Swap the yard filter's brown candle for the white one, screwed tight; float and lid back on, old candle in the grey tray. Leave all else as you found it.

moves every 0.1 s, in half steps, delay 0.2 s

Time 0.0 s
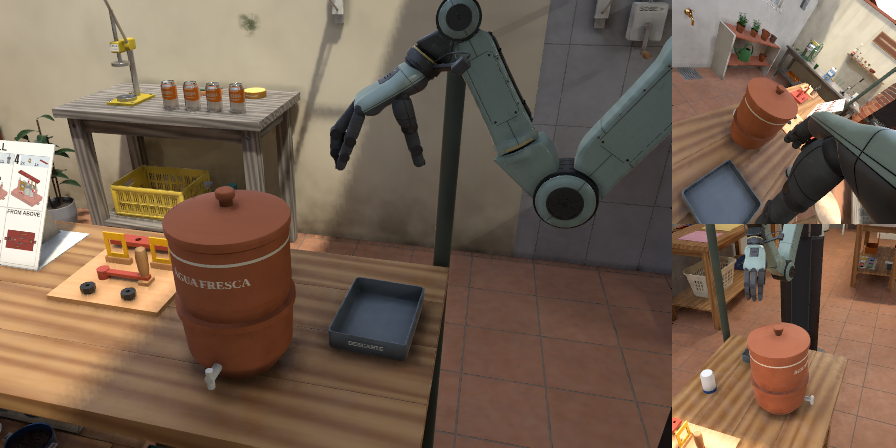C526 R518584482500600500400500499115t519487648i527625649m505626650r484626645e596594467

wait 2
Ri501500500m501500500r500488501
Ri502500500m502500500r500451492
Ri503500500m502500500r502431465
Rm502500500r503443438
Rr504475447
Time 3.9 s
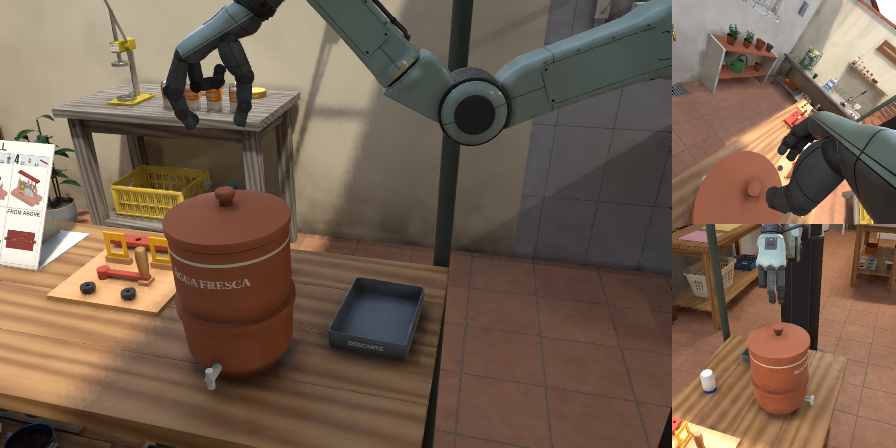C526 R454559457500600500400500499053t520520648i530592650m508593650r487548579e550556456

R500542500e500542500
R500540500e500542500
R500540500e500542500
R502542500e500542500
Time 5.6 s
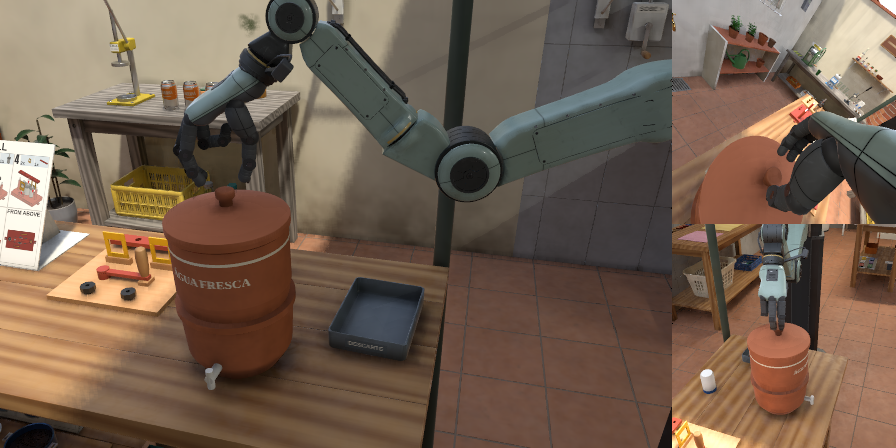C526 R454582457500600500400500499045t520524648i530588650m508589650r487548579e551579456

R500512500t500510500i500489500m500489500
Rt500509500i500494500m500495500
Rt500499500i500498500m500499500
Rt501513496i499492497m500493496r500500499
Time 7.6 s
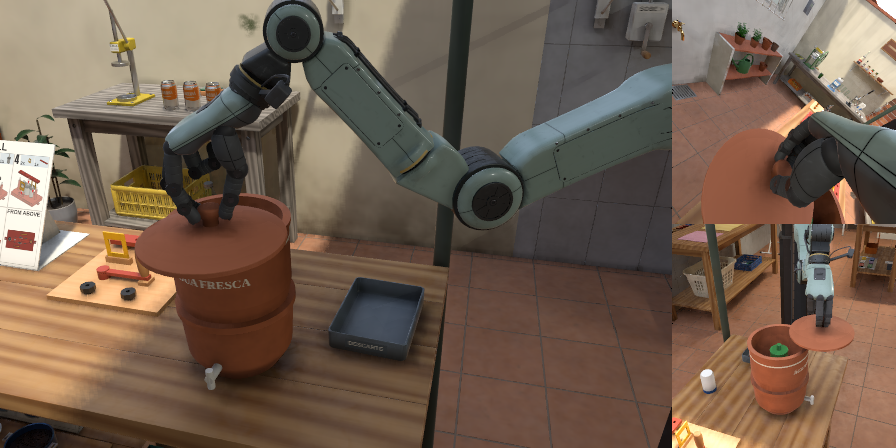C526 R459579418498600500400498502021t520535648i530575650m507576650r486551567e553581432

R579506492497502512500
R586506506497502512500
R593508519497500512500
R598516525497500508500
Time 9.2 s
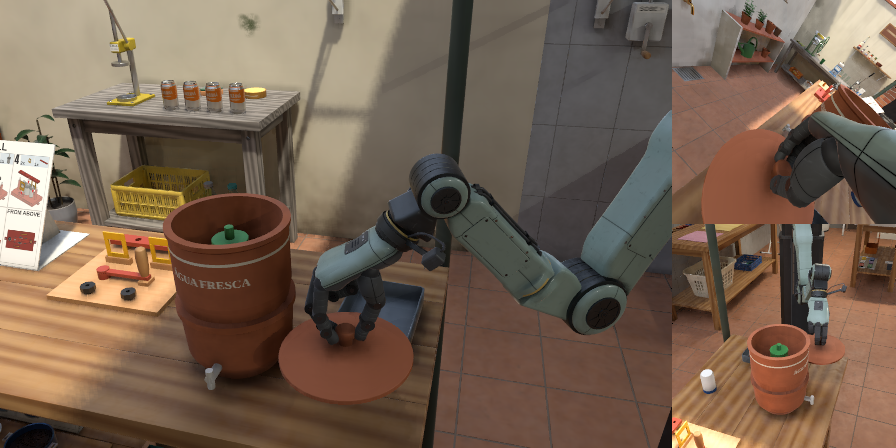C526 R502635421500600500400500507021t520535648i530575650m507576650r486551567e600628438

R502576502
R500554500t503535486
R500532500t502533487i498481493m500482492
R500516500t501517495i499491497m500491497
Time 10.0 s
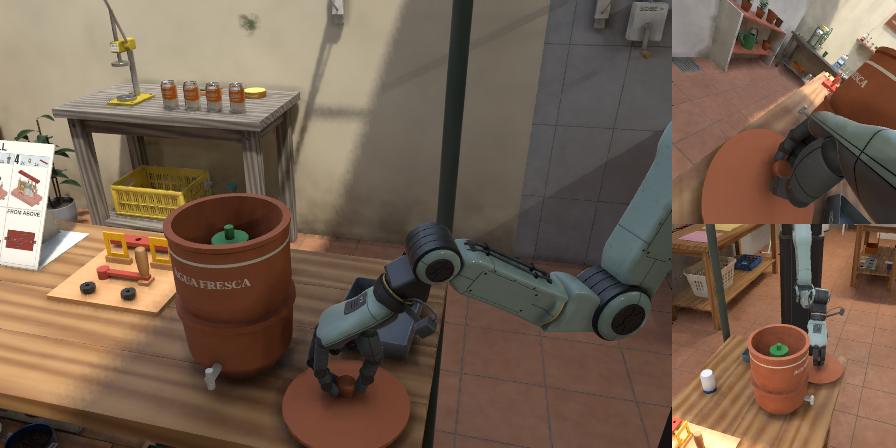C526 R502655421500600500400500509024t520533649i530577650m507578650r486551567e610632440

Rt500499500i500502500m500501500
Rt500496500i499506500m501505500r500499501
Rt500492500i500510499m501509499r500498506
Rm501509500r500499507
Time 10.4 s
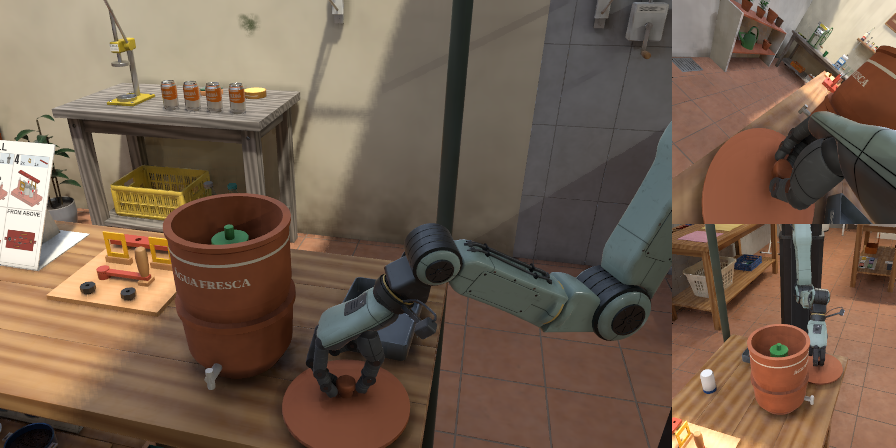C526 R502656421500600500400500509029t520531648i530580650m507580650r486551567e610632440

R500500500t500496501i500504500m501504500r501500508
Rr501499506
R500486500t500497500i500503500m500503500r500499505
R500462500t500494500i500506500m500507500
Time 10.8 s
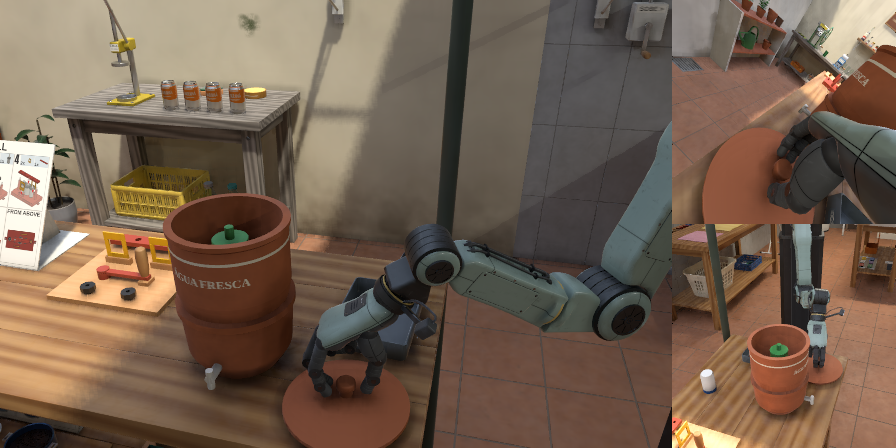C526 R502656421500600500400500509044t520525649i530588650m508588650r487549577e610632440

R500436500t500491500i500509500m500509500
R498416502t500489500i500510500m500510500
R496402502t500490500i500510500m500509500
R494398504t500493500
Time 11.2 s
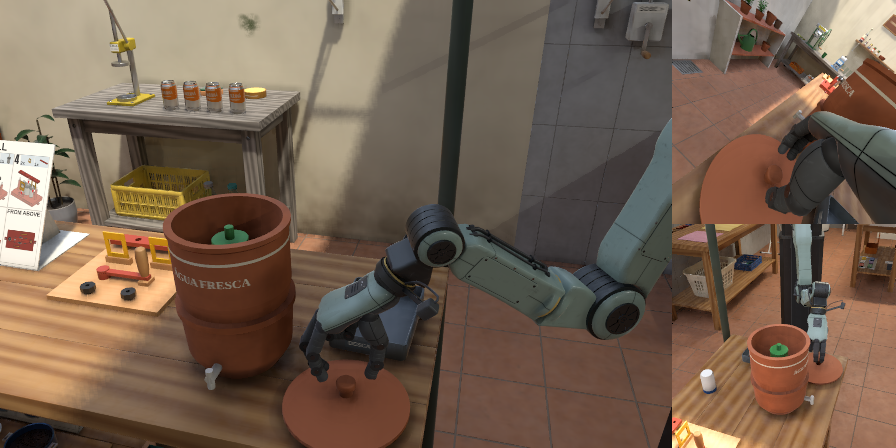C526 R502643421500600500400500509062t519515649i530597650m508597650r486549579e605630439

R489400507500500500500m500503500
R487400511500500502500
R483400515500500506500
R479402516499500508500
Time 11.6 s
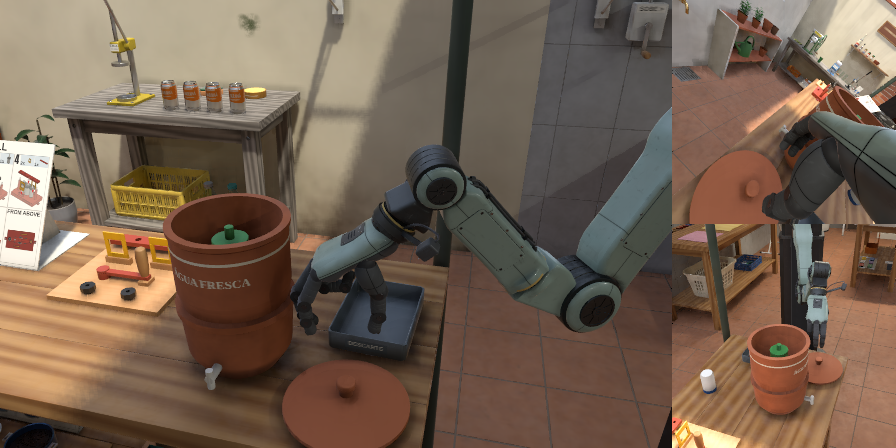C526 R500621423499600500400499509075t519509649i530603650m508603650r486549579e592623437

R472406522499500508500
R464410527500500506500
R455418535500500504500
R447428542
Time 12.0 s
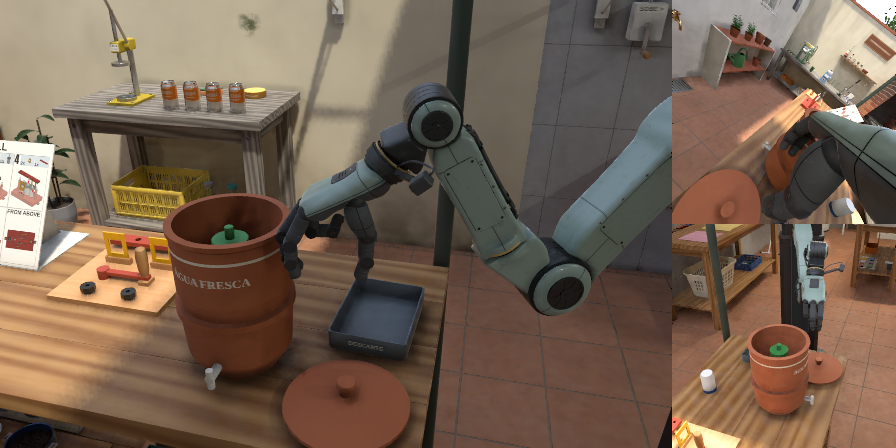C526 R494599427493600499401493509075t519509649i530603650m508603650r486549579e578614437

R438440548
R430454553502500498500
R424466557502500496500
R422476558501500492500
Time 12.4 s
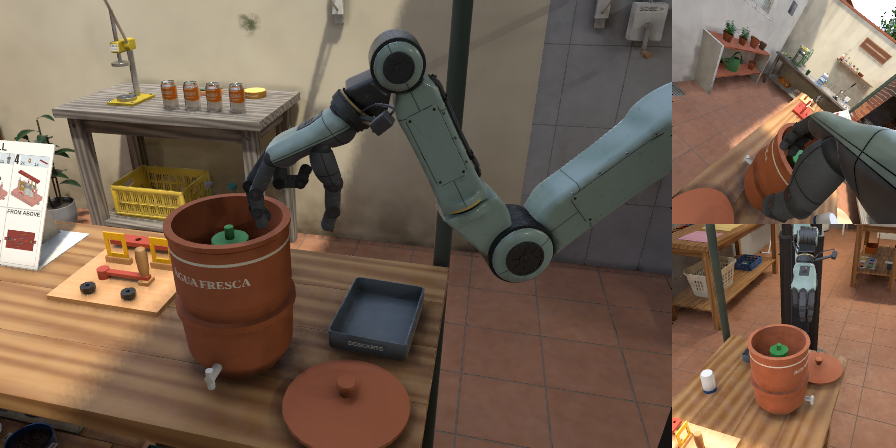C526 R480586438493600500401493509075t519509649i530603650m508603650r486549579e564600443

R419488560501500492500
R419500560500500496500
R430518553500502498500
R447536540
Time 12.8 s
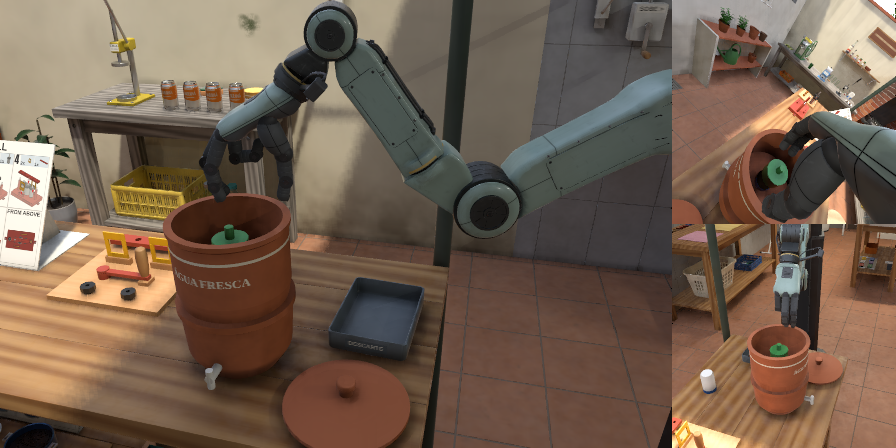C526 R462583451501600500400501509075t519509649i530604650m508603650r486549579e554585451

R466544526
R485538513
R496526504
R500514500
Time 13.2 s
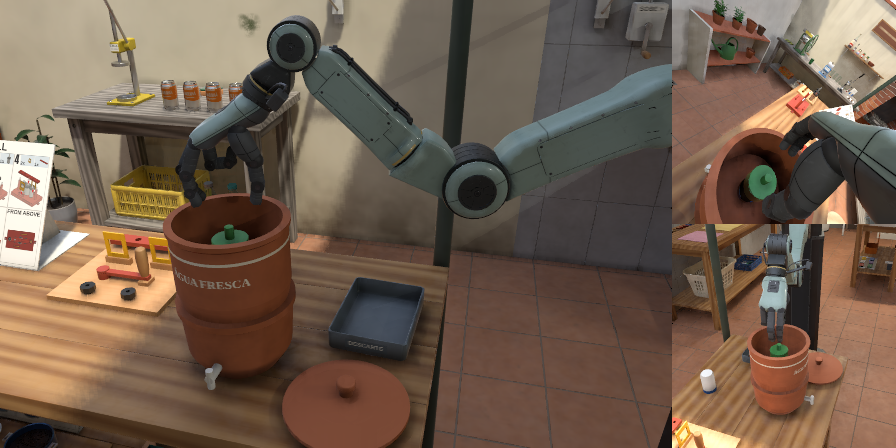C526 R454591457501600500400501509075t519509649i530604650m508603650r486549579e553584454

hold
hold
hold
hold
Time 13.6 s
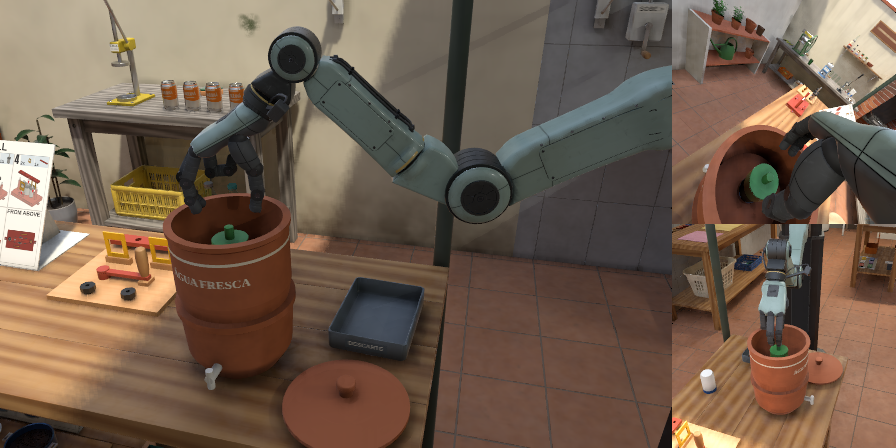C526 R454592458500600500400500509075t519509649i530604650m508603650r486549579e554585454

R500524500t500504500i500496500m500496500
R500550500t500505500i500498500m500498500
R500566500t501518499i500492500m500492499r500500498
R498568500t500501500i500498500m500498500r501500500
R500554500t499500500i500496500m500496500
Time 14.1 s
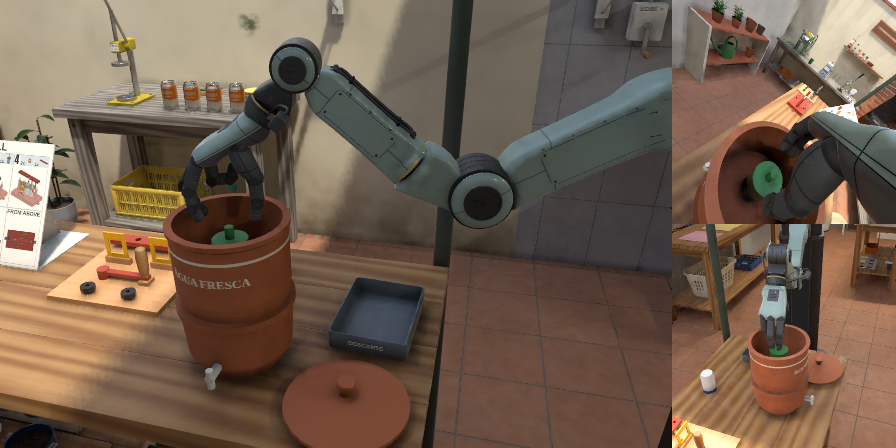C526 R454599458500600500400500509068t520513649i530601650m508601650r486549579e557590454

R502536500t499497500i500495500m500496500r500500501
R500518500t500499500m500495500
Ri500495500m500495500
Rt500501500i500499500m500499500
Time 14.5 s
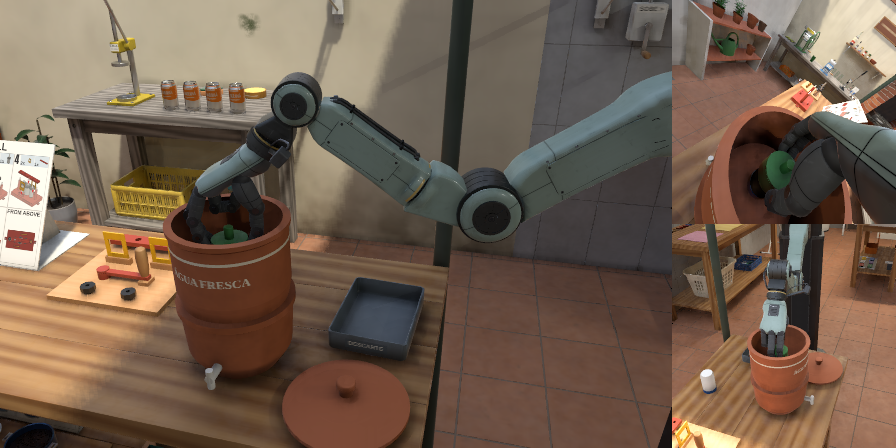C526 R454610457500600500400500509058t519517649i530594650m508595650r487549579e559594454

Rt501517498i500493499m500494498r500500498
Rt502532494i499486497m499487496r500500496
Rt503539490i498481496m499482495
Rr500500497
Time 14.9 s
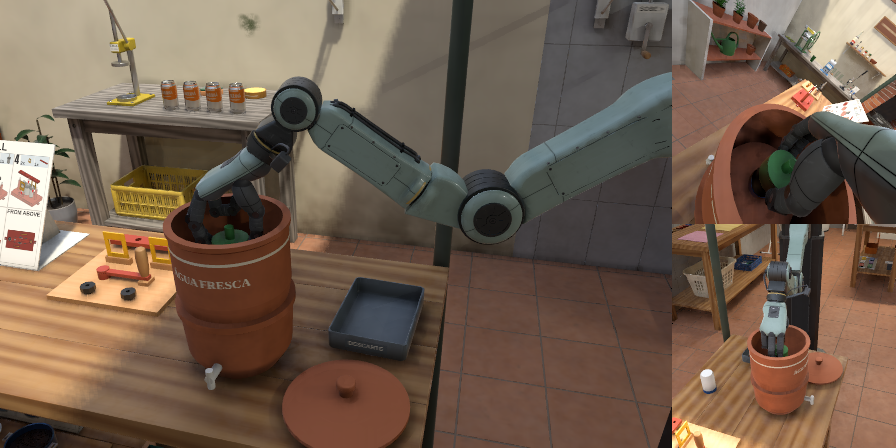C526 R454610457500600500400500509053t519519648i531592650m508592649r486549577e559594454

Rt504539490i498479496m500481495r500500497
R500496500t504536491i499480496m500482495r500500497
R500478500t503533492i499481497m500483496r500501497
R502456500t503529494i499485498m500487497r500501497
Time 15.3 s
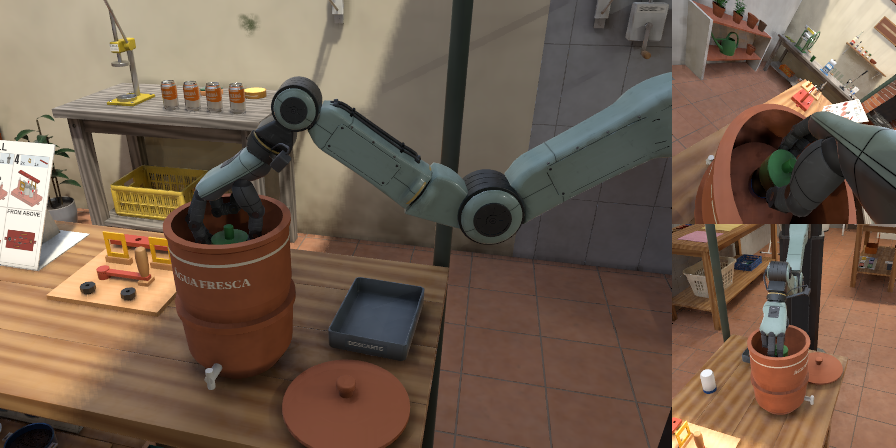C526 R454610457500600500400500509052t519519648i531591650m508591649r486549573e559594454

R506434502t502526495i498487498m500489497r500501497
R514420505t502522496i498489498m500490497r500501497
R533422512t502519497i499490498m500491498
R555436522t502517497r500501498
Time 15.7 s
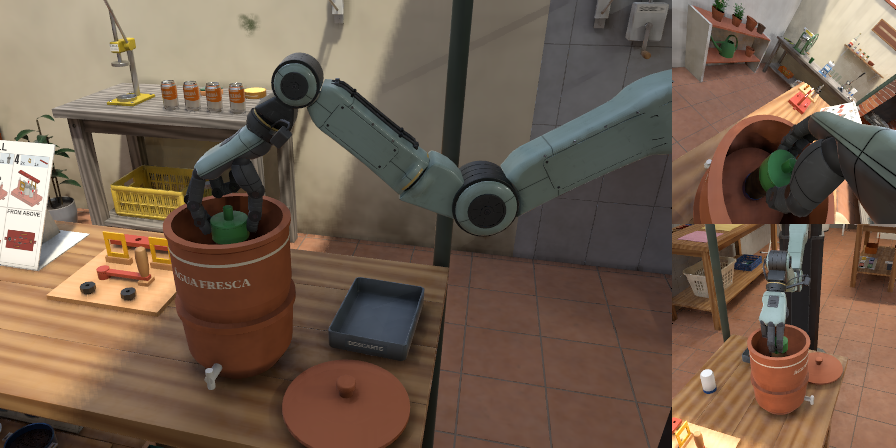C526 R455597458500600500400500510053t519519648i531591650m508591650r486550569e556589454

R576460534500502498500t502519497i499489498r500501499
R587482546t502524496i498487498m499488497
R576494564t502528495i498485498m499487497
R554498580
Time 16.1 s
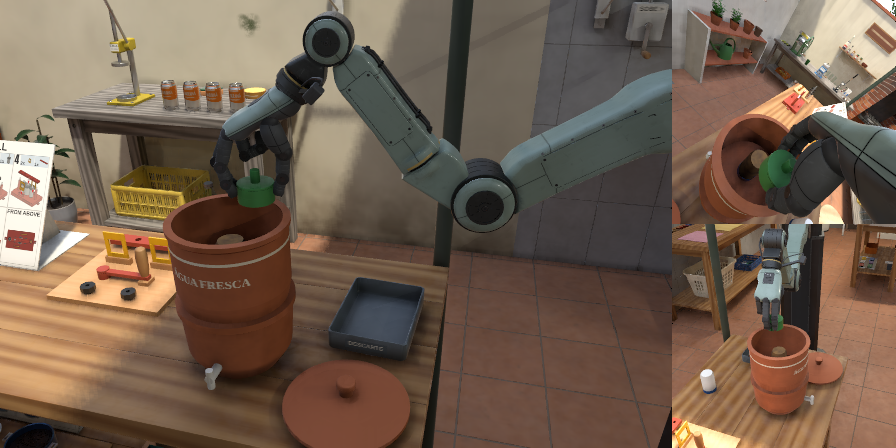C526 R471587465499600501401499511053t519519648i531591650m508591650r486551567e559593459

R524502588498502498500i499485497
R497510590i499486497
R486534577t502526495m500488497
R486562559
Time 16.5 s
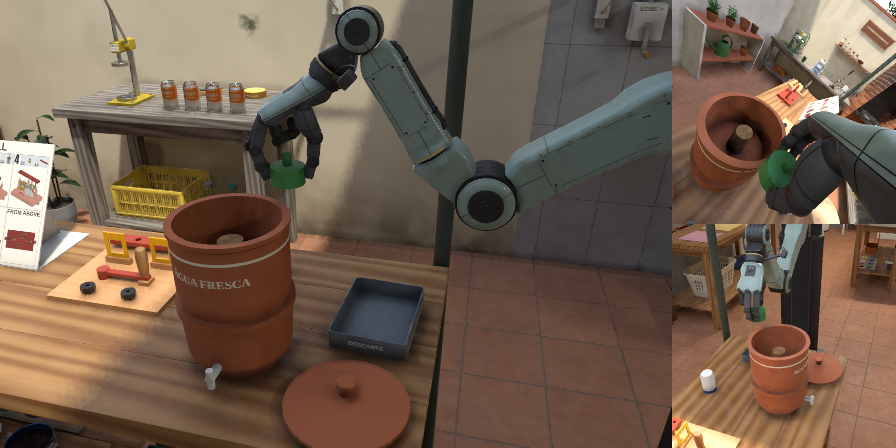C526 R477587484500600500401500512052t519519648i531591650m508590650r486552567e562594470

R489586541502502500500
R490598527502502500500
R493604520t502525496i498487498m500489497
R495606516500502502500
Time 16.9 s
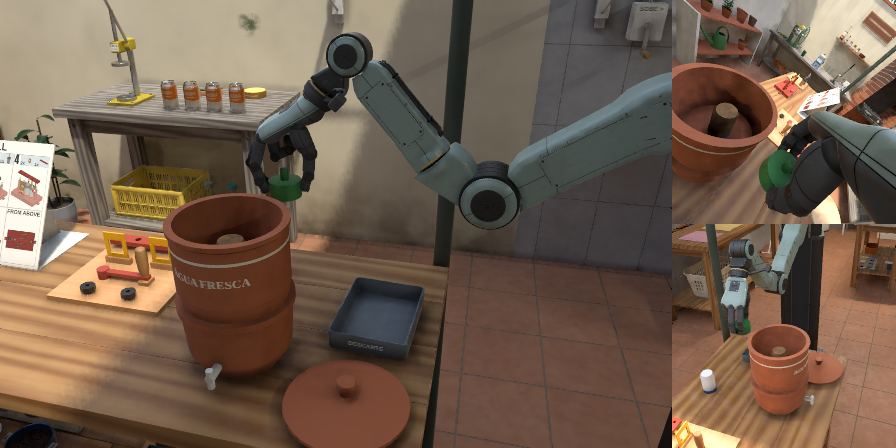C526 R474604494501600500401501512053t519519648i531591650m508590650r486552567e568600473

R499608510
R499608508
R500608506502502500500
R500608504
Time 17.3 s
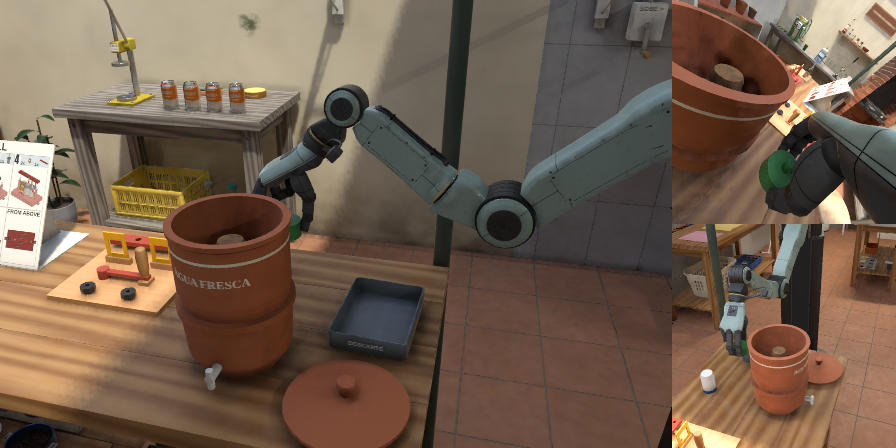C526 R473627497500600500401501513053t519519649i530591650m508591650r486552567e576608472

R500608500
R500604500500502502500
R500590500
R500570500
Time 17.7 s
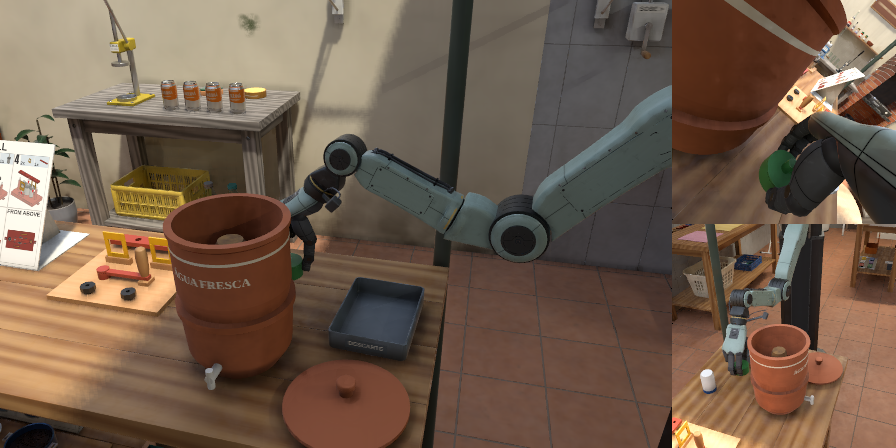C526 R473651498501600500401501514053t519519649i530591650m508591650r486552567e581614470

R502548498
R502530498t502519497i499490498m500491498
R500514498t500507500i500497500m500497500
R500506498t500499500i500501500m500501500
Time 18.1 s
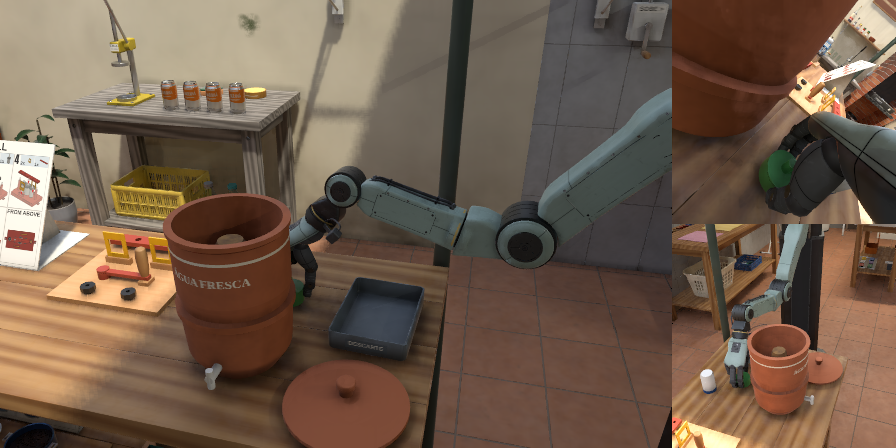C526 R473662498501600500401501514053t519518649i530591650m508591650r486552567e583616469

hold
Ri500501500m500501500
Rt500500499i500501500m500501500
Rt500498500i500503500m500503500
Rt500494500i500507500m500508500r500499503
Rt500496500i500505500m500506500r500499506
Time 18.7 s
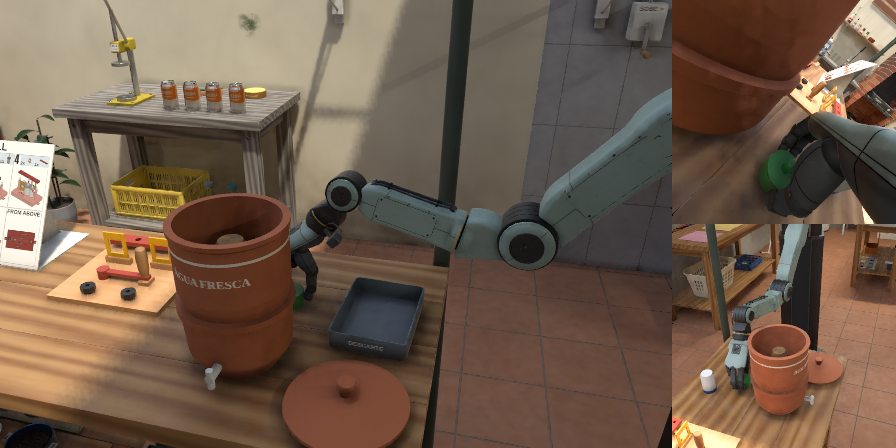C526 R473663498500600500401500515059t519516648i531594650m508593650r486552567e584616469

Rt500499500i500503500r500499506
R500496500r500499507
R500474500500502500500r500499506
R500446500500506500500r500499505
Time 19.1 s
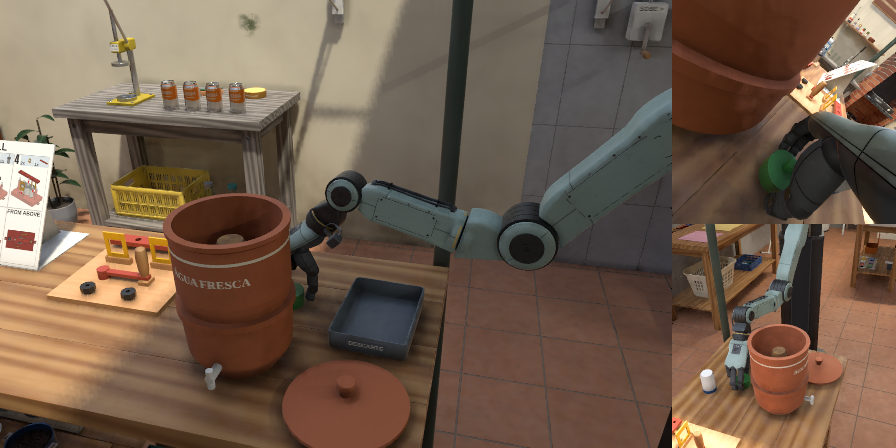C526 R473663498500600500401500514067t519512648i531599650m508599650r486550575e584616469

R500422500500508500500r500499502
R500404500500512500500t501501500m500499500r500499501
R498396498500514500500
R498396496500512498500
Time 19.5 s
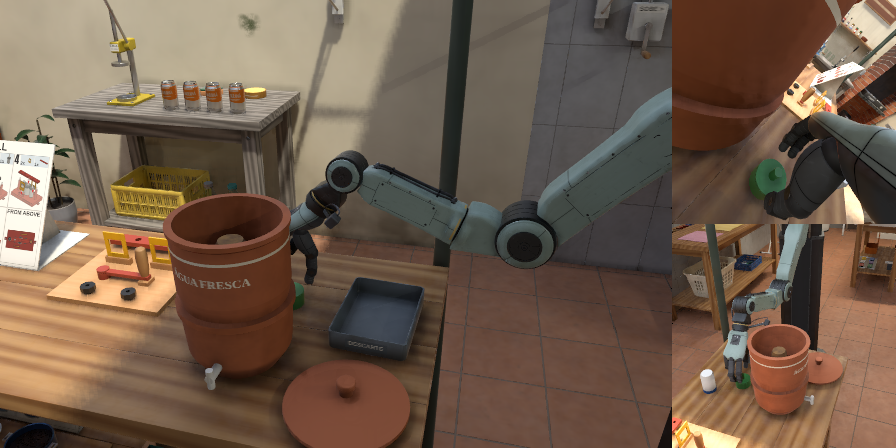C526 R473647498500600500402500521067t519513648i531599650m508599650r487548579e582614469

R496396494500512498500
R494396494500514498500
R495396490500514498500
R493396485500512500500
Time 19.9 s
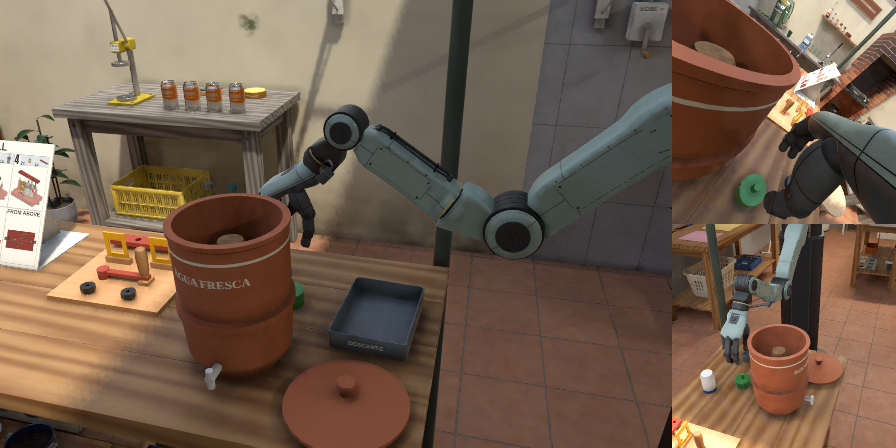C526 R473624497500600500405499531066t520513648i531599650m508598650r487548580e575608469

R491396481500512500500
R488398475500514498500
R483404465500514498500
R477416454500512498500
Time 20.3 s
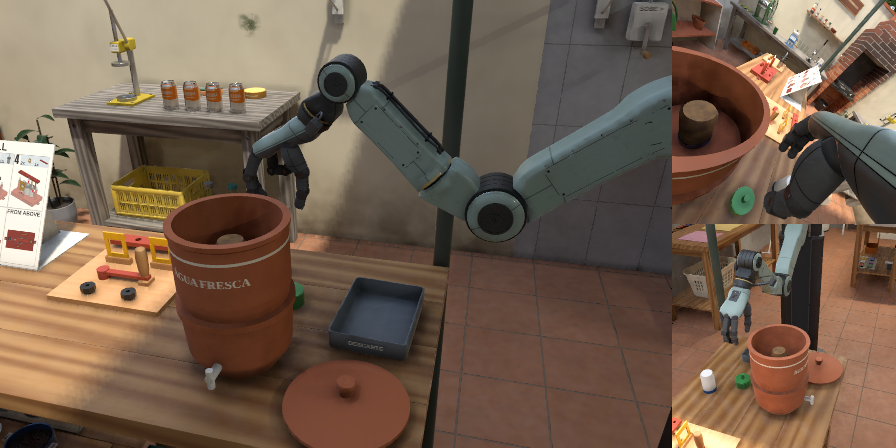C526 R471601493499600500409499541066t520513648i531599650m508598650r487548580e565598468

R470440440500512500500
R465466427500512500500
R460496417500512500500
R458514413500512500500
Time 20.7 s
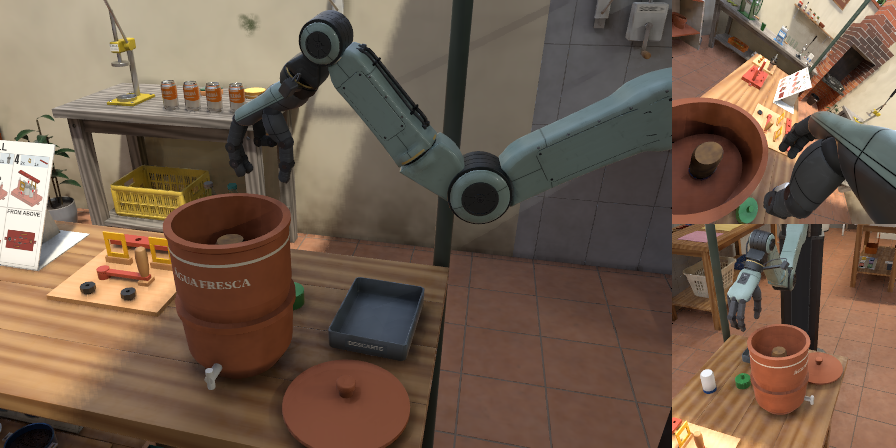C526 R465587480500600500413500549066t520513648i531599650m508598650r487548580e556588460

R462522417500510500500
R465518427500510500500
R476514448500508502500
R486510469500504502500
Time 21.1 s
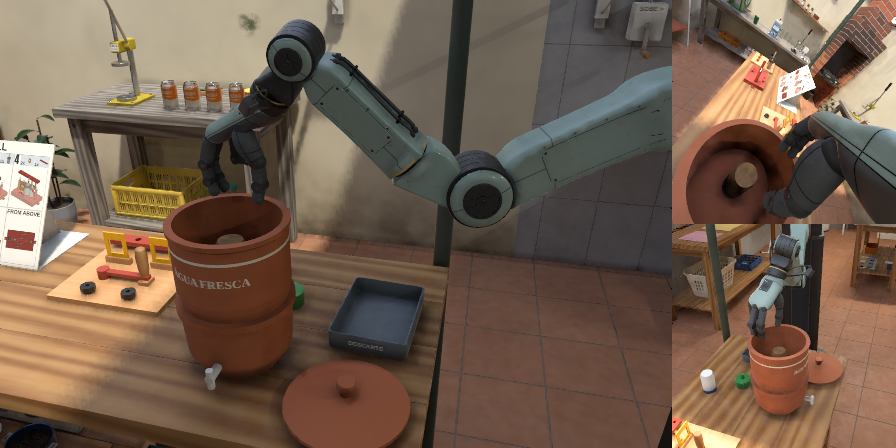C526 R456591462501600500418501557066t520513648i531599650m508598650r487548580e553584448

R493504485
R496500496
hold
hold
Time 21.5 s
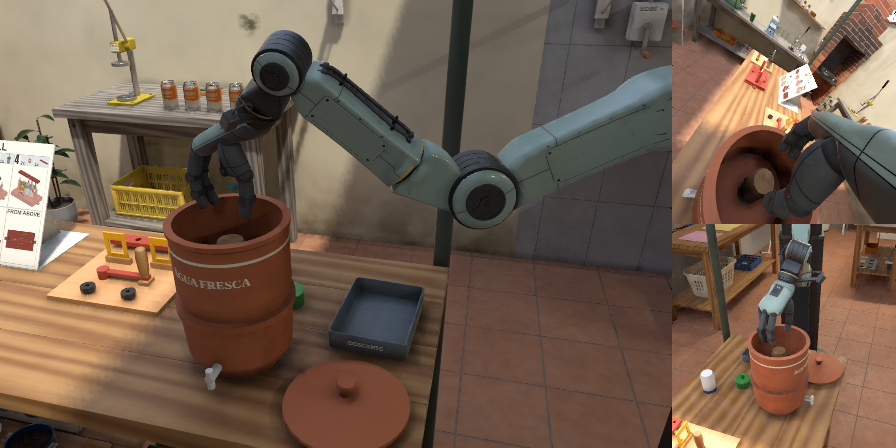C526 R454592457500600500419500559066t520513648i531599650m508598650r487548580e552583445

hold
R502512500500508500500t500502500i500498500m500498500
R502526500500516500500t500503500i500499500
R500540500500522500500t500514499i500493500m500494499r500500498
R500548500502528500500t500502500i500498500m500499500r500501500
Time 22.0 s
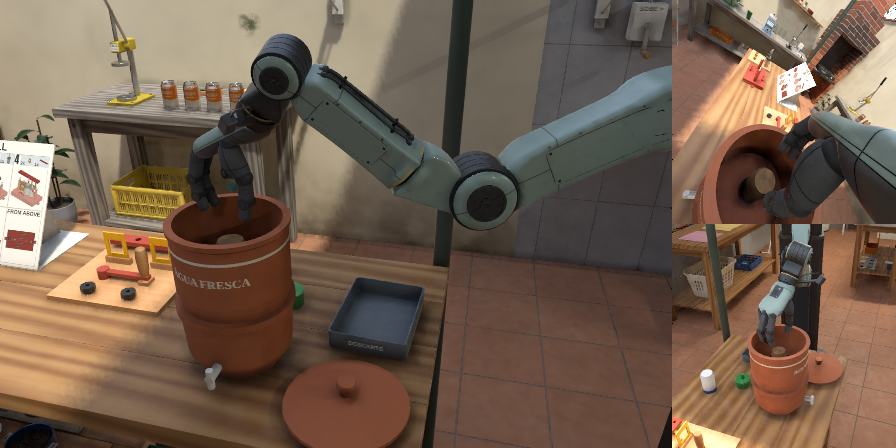C526 R454595458500600500423500563063t520515648i531598650m508597650r487548580e553584444

R502550498502530500500r500500501
R500548498500528500500r500500501
R500542500500524500500
R500534502500520500500t500501500i500498500m500498500
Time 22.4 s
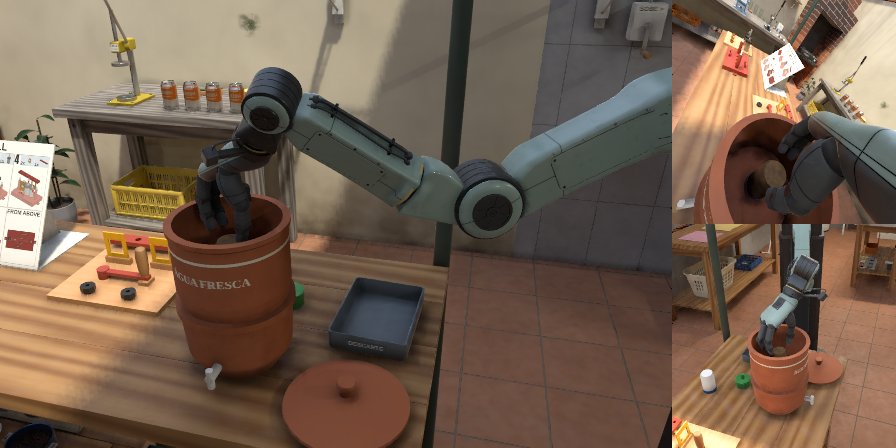C526 R454606457500600500438500579059t520518648i531596650m508596650r487548580e554585441

R500528500500512500500t500505500i500494500m500495500
R500520500500506500500t500509500i500491500m500491500
R500512498t500511500i500490500m500490500
Rt500499500i500495500m500495500
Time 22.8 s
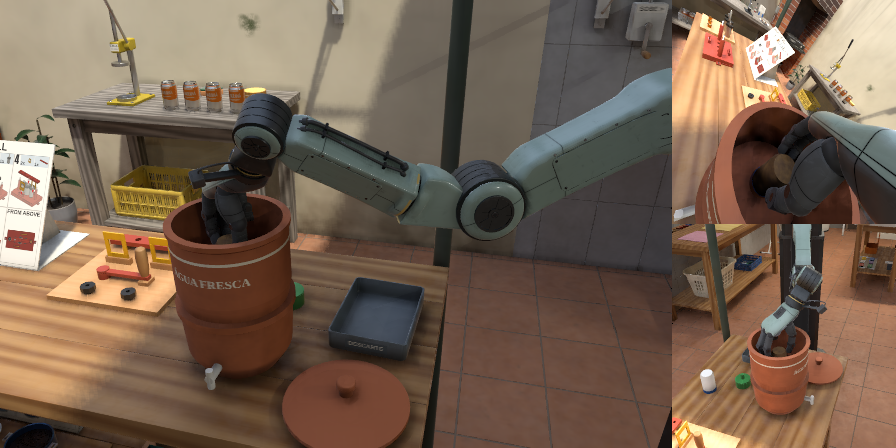C526 R454613458500600500447500585049t520522649i531590650m508590650r487548580e554585440

Rt500505499i500497499m500497499
Rt502521496i499490498m500491497r500500497
Rt503535490i498483495m500485494r500500496
Rt504538488i498481495m499483493
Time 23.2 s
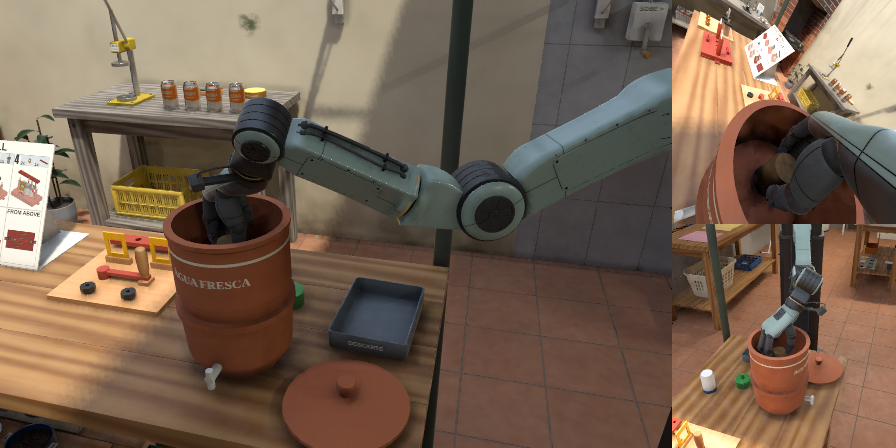C526 R454613458500600500447500585044t520523648i531587650m508587650r487548579e554585440

R500500500t504539488i498479495m499480493r500500497
Rr500500497
Rr500500497
R500500500502492500500r500501497
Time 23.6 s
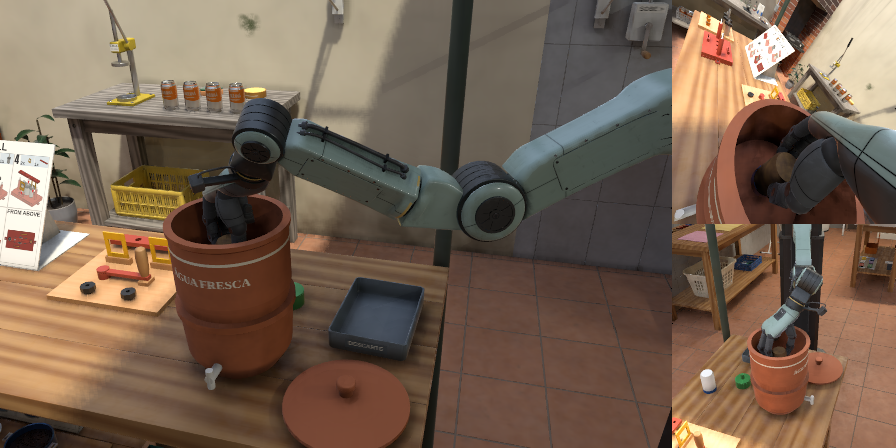C526 R454613457500600500447500585042t520525648i531587650m508587649r487549574e554585440

R500500500502484500500t503538488m500481494r500501497
R500500500500474500500
R500500500500464500500t501537489m500482494r500501497
R500500500500452500500
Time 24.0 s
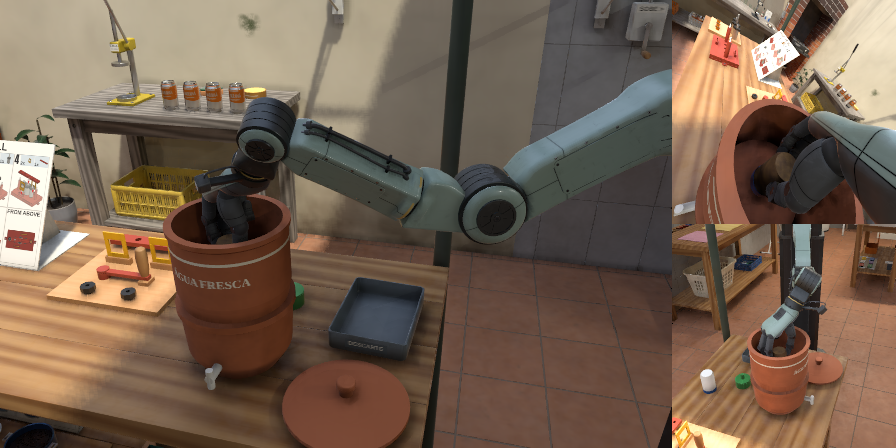C526 R454613458500600500438500578042t522525649i531587650m508586650r487550571e556588442

R498500500500440502500t499536489i498480495m500483494r500501498
R500500500500430502500t499535489i498481495m500484494r500502499
R500500500500426500500t499534490
R500500500498424500500
